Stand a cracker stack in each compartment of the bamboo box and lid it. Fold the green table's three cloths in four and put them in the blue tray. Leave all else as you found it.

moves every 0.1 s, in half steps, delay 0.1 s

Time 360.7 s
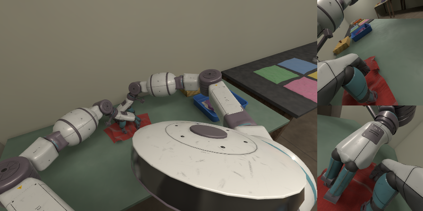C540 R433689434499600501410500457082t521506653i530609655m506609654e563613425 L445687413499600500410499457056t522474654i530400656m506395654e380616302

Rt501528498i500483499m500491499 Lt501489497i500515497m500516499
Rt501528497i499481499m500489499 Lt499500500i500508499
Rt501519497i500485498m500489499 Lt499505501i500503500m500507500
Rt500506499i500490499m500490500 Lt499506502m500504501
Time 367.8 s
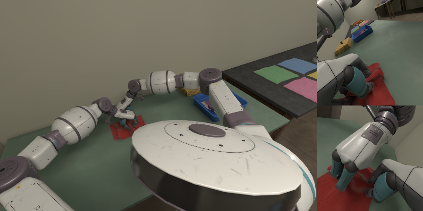C540 R433684435501600500410501457000t522548652i529568654m506569653e563610425 L445682414500600500410500457001t523450650i530429654m506428654e380615301

R499438502t502519493e504470498 L499440502e501468498
R499440502m500495498e501474498 L499440502e503470502
R499440502e499472497 L499440502e503470502
R499440502m500494498e499472497 L499440502e503470499
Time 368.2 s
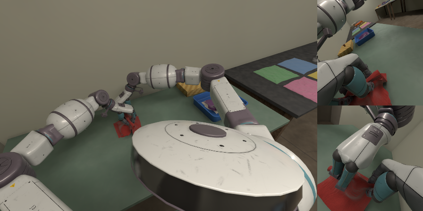C540 R433671435500600500410500457000t522549652i529568654m506569653e564604424 L444670414500600500410500457001t523450650i530429654m506428654e380608301

R499438502e498470496 L499440502
R499440502 L499440502
R500440500 L502440501
R500442500 L500442500
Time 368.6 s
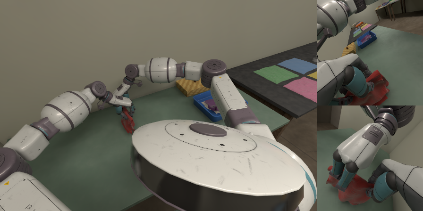C540 R433658435500600500410500457000t522548652i529568654m505568654e564598424 L444657414500600500410500457001t523450650i530429654m506428654e381601301

R499440502e494470494 L501440503
R499438502e494468494 L499440502e506468502
R500442500e494472494 L500444500e507464504
R497444501e494474494 L499442502
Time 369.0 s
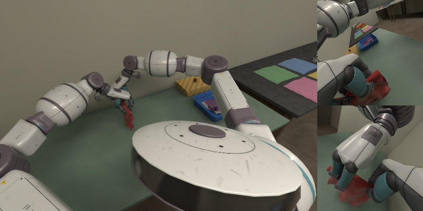C540 R433646435501600500410500457000t522548652i529568654m505568654e564593423 L444645414500600500410500457001t523450650i530429654m506428654e381597301

R500462500 L500462500
R499472502 L499472502
R499488502 L499488502
hold
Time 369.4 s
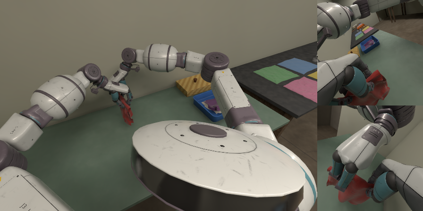C540 R433636435500600500410500457000t522548652i529568654m505568654e563589422 L444636414500600500410500457001t523450650i530429654m506429654e383592301

hold
hold
hold
hold
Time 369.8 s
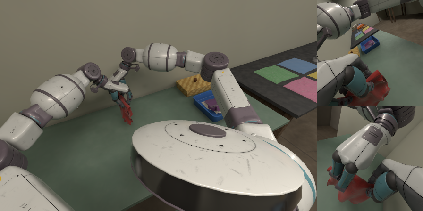C540 R433636436500600500410500457000t522548652i529568654m505568654e563588422 L444635415500600500410500457001t523450650i530429654m506429654e383592301

hold
hold
hold
hold
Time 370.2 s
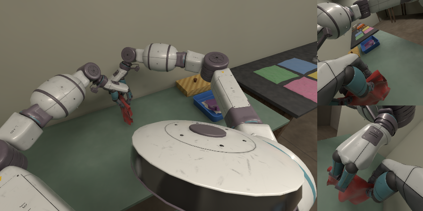C540 R433636436500600500410500457000t522548652i529568654m505568654e563588422 L444635415500600500410500457001t523450650i530429654m506429654e383592301

hold
hold
hold
hold
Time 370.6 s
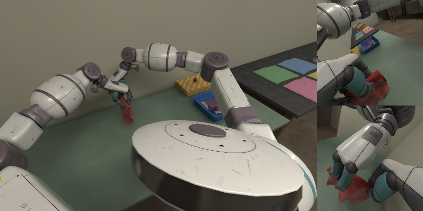C540 R433636436500600500410500457000t522548652i529568654m505568654e563588422 L444635415500600500410500457001t523450650i530429654m506429654e383592301

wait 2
B499499500
B498496500
B496492500
B494488500
B492485500
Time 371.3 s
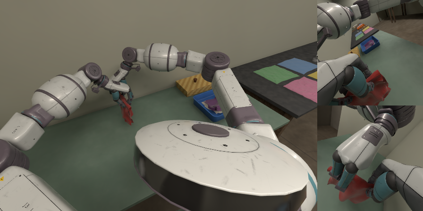C540 R435636436501600500410500457000t522548652i529568654m505568654e564588422 L446635415500600500410500457001t523450650i530429654m506429654e384592302

B490482500
B489479500
B487475501
B485472501
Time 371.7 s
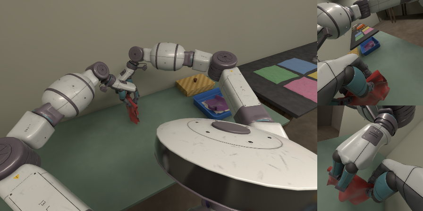C540 R445636437501600500410500457000t522548652i529568654m505568654e576588423 L457635416500600500410500457001t523450650i530429654m506429654e396592303

B484470500
B483468500
B482465500
B481463501
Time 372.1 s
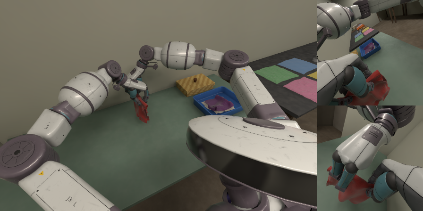C540 R458636439500600500410500457000t522548652i529568654m505568654e586588425 L470635418500600500410500457001t523450650i530429654m506429654e407592304

B480462501
B479461501
B479461500
B479460500
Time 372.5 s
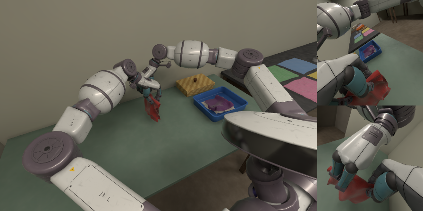C540 R476636441500600500410500457000t522548652i529568654m505568654e604588427 L488635420500600500410500457001t523450650i530429654m506429654e424592306

B479460501
B479460501
B479461500
B480462500
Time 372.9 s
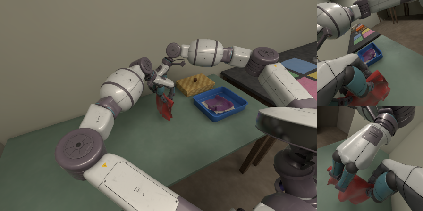C540 R495636443500600500410500457000t522548652i529568654m505568654e623588429 L507635422500600500410500457001t523450650i530429654m506429654e443592308

B481463501
B482465501
B482467500
B483469500
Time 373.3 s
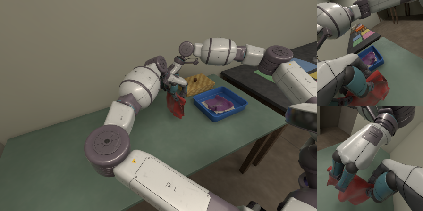C540 R512636445500600500410500457000t522548652i529568654m505568654e640588432 L524635424500600500410500457001t523450650i530429654m506429654e461592310

B485471501
B486474501
B488477500
B490480500
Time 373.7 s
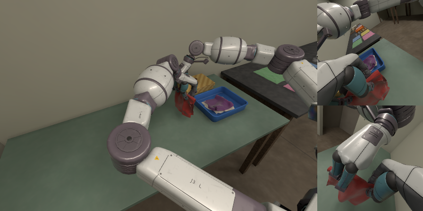C540 R525636447500600500410500457000t522548652i529568654m505568654e654588433 L537635426500600500410500457001t523450650i530429654m506429654e475592312

B492483500
B493487500
B495491500
B497494500
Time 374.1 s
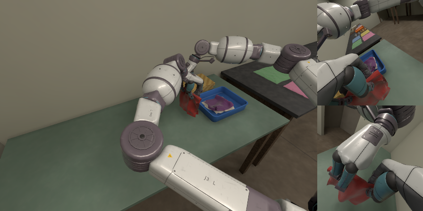C540 R533636448500600500410500457000t522548652i529568654m505568654e662588435 L544635427500600500410500457001t523450650i530429654m506429654e483592313

hold
hold
hold
hold
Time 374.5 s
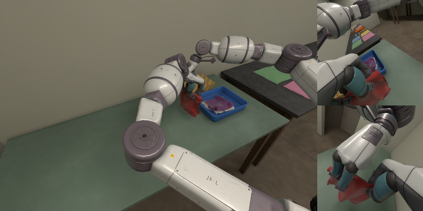C540 R533636448500600500410500457000t522548652i529568654m505568654e664588435 L545635427500600500410500457001t523450650i530429654m506429654e485592313

hold
hold
hold
hold
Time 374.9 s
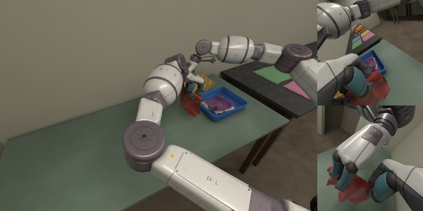C540 R533636448500600500410500457000t522548652i529568654m505568654e663588435 L545635427500600500410500457001t523450650i530429654m506429654e484592313

hold
hold
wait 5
R513500506 L513500506
R527500513 L526500512
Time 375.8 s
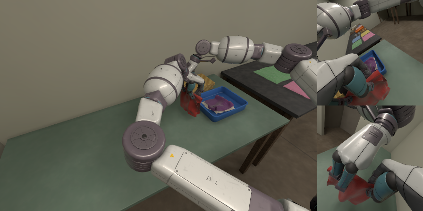C540 R533636448500600500410500457000t522548652i529568654m505568654e663588435 L545635427500600500410500457001t523450650i530429654m506429654e485592313

R547500523 L545500522
R560500529e550504504 L559500531e525490535
R568500534e558502502 L568500534e533486545
R572500536e559506500 L570500535e534488548
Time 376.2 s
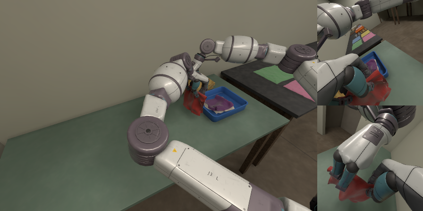C540 R542636452500600500410500457000t522548652i529568654m505568654e671590436 L553635431501600500410500456001t523450650i530429654m506429654e488591319

R574502536e559510500 L573500535e537492550
R573500538e558508499 L572500536e540494549
R573500538e556510498 L572500536e540492545
R573500538e555508495 L572498536e542490546
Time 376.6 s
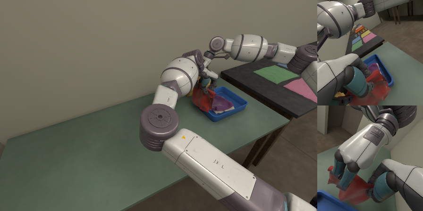C540 R557636460500600500410500457000t522548652i529568654m505568654e684591436 L568636438500600499410500457001t523450650i530429654m506429654e496589329

R574502536e554510494 L573500535e544494547
R574500536e552508493 L573500535e545496545
R574500536500502500500e550510492 L572500536502502501500e546498546
R573500538e549508491 L570500535e549496546
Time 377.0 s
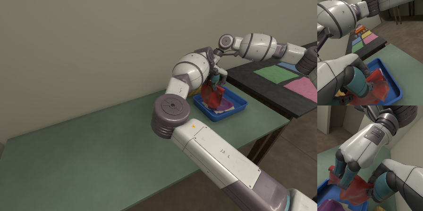C540 R573636467500600500410500457000t522548652i529568654m505568654e695593435 L584635446500600499410500457001t523450650i530429654m506429654e505587340

R573502538e544508490 L573502535e550498544
R573500538e541508491 L573500535e552496541
R574502536e540510490 L572502536e556496543
R574506536e540510490 L572506536e558500542
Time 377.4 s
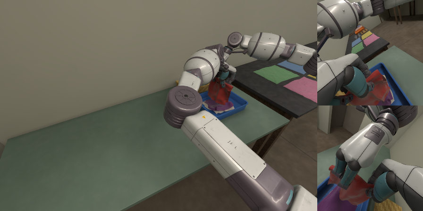C540 R589636475499600500410499457000t522548652i529568654m505568654e705595433 L599635454500600500410500457001t523450650i530429654m506429654e517587349

R573510535e537510490 L573510535e558504540
R571516534e534514491 L569516533e558508540
R569518533e533514490 L565518532e554510535
R565522532e530510491 L563520531e555514533
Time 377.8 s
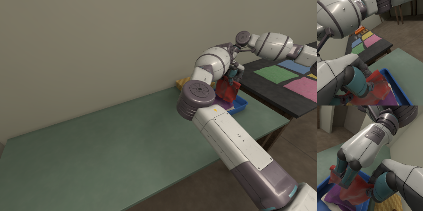C540 R604638483499600500410499457000t522548652i529568654m505568654e714598430 L614637461500600499410499457001t523450650i530429654m506429654e529587358

R556520527e524508492 L555518526e546510525
R545516522 L546516520e541508521
R534510514 L531512515e529504514
R521506509 L520506510
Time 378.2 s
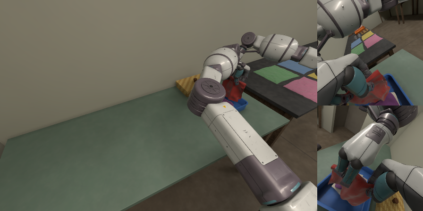C540 R616643489499600500409499458000t522548652i529568654m505568654e719600429 L626641466500600499410499457001t523450650i530429654m506429654e540590364

R508502505 L509500504
hold
R500500500501500498500 L499500502
hold
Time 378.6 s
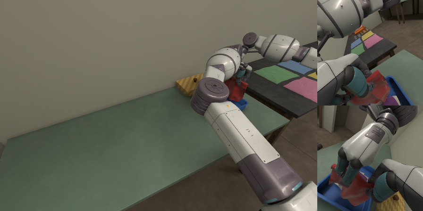C540 R619644490500600500410500457000t522548652i529568654m505568654e720601428 L629642468500600500410500457001t523450650i530429654m506429654e543590365

hold
hold
hold
hold
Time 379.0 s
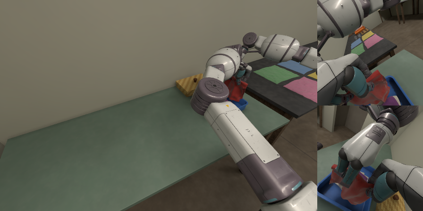C540 R619643490500600500410500457000t522548652i529568654m505568654e720600428 L629642468500600500410500457001t523450650i530429654m506429654e543590366

hold
hold
hold
hold
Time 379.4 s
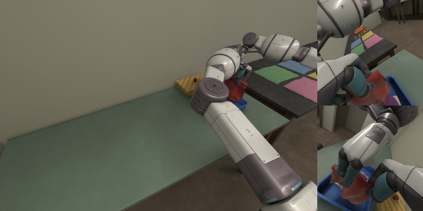C540 R619643490500600500410500457000t522548652i529568654m505568654e720600428 L629642468500600500410500457001t523450650i530429654m506429654e543590365

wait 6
R496508500 L500508500501500498500
R491516496501500498500 L498516499502500497500
R485524493502500494500 L493526496502500494500
R479528491503500492500 L487530494503500492500
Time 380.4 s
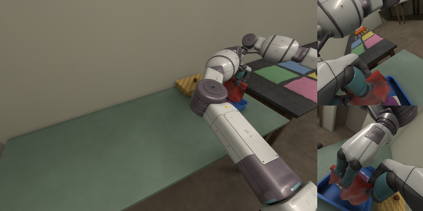C540 R618646489501600501410501457000t522548652i529568654m505568654e720601428 L629645468501600501410501457001t523450650i530429654m506429654e541592365

R474526488505500492500 L479528491504500491500
R469522485505500492500 L473522487505500489500
R468518484505500489500 L469518485506500490500e449520476
R468518484505500489500 L469520485506500490500
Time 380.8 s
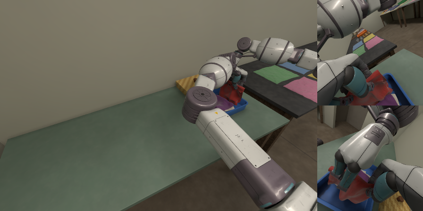C540 R613651487508600504410508458000t522548652i529568654m505568654e717601430 L624650466508600504410509457001t523450650i530428654m506429654e533598363

R468518487505500492500 L471518486504500491500
R473518487504500493500e480490506 L474518488503500492500
R480514490503500495500 L479514491502500494500
R485508493502500497500 L485508493500500496500
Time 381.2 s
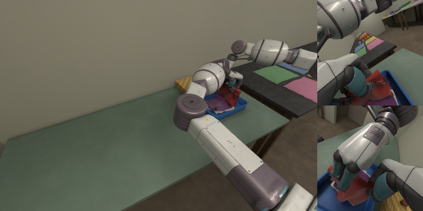C540 R607655484514599507411516458000t522548652i529568654m505568654e712600431 L619654463514599507411516458001t523450650i530428654m506429654e524603358

L493502496
hold
hold
hold
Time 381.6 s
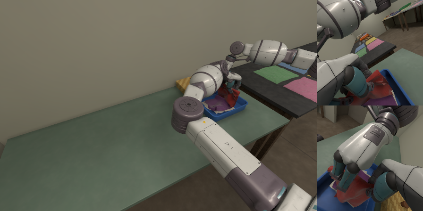C540 R606655484515599508411517458000t522548652i529568654m505568654e711599432 L617654463516598507411517458001t523450650i530428654m506429654e522605357

hold
R491502496501500498500 L492502497501500498500
R484506492500500496500 L484506492502500497500
R473510487502500494500 L473510487503500495500e471512482
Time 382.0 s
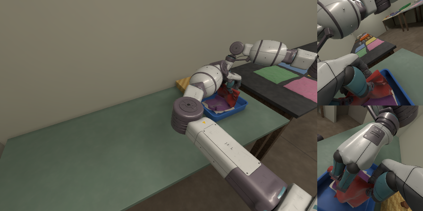C540 R604656483516598508411518458000t522548652i529568654m505568654e710599432 L616655462517598508411518458001t523450650i530428654m506429654e520606356

R466510486503500495500 L466512486503500495500e466514476
R465512485503500495500 L468512484502500494500e466522476
R468516484502500494500 L468516484502500494500e467526477
R469518485503500492500 L468520484503500492500e465526473
